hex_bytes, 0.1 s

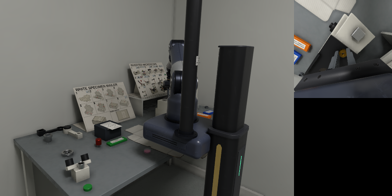R 190 340 1566, 0 100 0, -98 0 -21, 23. Base. Camera 1265, 0 22 97, 100 -2 0

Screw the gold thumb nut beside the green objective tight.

800800800800800800D73800800800
